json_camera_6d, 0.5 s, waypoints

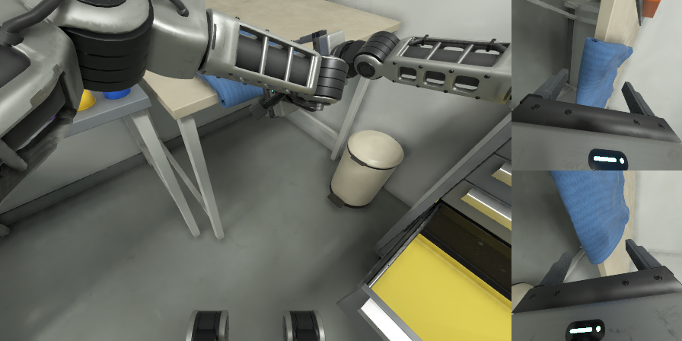R 122 -271 574, -46 -31 83, -27 -84 -46, 100. L -9 -192 509, -55 -26 79, -27 -84 -46, 99. Base. Head 0 50. Camera 729, 0 -64 -77
{"right": {"position": [0.122, -0.271, 0.574], "rotation": [-0.845, 0.437, -0.309, -0.268, -0.844, -0.464], "gripper": 0.100}, "left": {"position": [-0.009, -0.192, 0.509], "rotation": [-0.792, 0.466, -0.394, -0.266, -0.845, -0.464], "gripper": 0.099}, "base": [0.000, 0.000, 0.000], "head": [-0.001, 0.874]}

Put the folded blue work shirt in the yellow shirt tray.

{"right": {"position": [0.084, -0.296, 0.620], "rotation": [-0.845, 0.438, -0.307, -0.268, -0.844, -0.465], "gripper": 0.100}, "left": {"position": [-0.047, -0.217, 0.554], "rotation": [-0.792, 0.466, -0.394, -0.266, -0.844, -0.465], "gripper": 0.099}, "base": [0.000, 0.000, 0.000], "head": [-0.001, 0.874]}
